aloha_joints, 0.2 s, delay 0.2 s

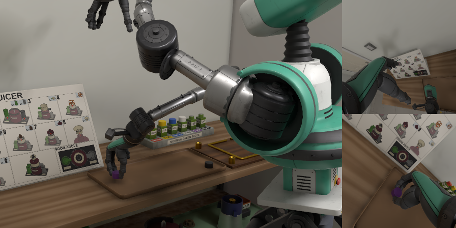R joints 85 16 -100 82 42 -77 97, 576 -12 36, 0 0 -100, 94 -34 0, 22, tips 15 27 124, 24 65 126, 6 63 125, -10 41 63, -21 39 57. L joints 114 -1 -52 52 50 -104 40, 597 -12 493, 0 0 -100, -100 0 0, 96, tips 15 12 123, 21 -106 124, 4 -106 125, -13 -107 122, -28 -104 102. Torso joints 245. Base. Camera -231 1146 637, 45 -85 -27, -87 -48 4
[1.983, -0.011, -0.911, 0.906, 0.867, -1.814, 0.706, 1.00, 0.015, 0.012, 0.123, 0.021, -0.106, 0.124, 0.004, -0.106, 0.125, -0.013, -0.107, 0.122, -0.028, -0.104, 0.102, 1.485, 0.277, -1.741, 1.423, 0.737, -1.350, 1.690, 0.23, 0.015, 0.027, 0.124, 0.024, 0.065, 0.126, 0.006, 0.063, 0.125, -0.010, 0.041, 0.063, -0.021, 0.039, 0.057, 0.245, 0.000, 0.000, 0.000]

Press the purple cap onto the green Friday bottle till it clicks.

[1.983, -0.010, -0.911, 0.907, 0.867, -1.814, 0.706, 1.00, 0.015, 0.012, 0.123, 0.021, -0.106, 0.124, 0.004, -0.106, 0.125, -0.013, -0.107, 0.122, -0.028, -0.104, 0.102, 1.557, 0.575, -1.743, 1.634, 0.772, -1.303, 1.602, 0.07, 0.017, 0.047, 0.118, 0.022, 0.053, 0.123, 0.005, 0.055, 0.122, -0.010, 0.041, 0.059, -0.021, 0.039, 0.054, 0.245, 0.000, 0.000, 0.000]
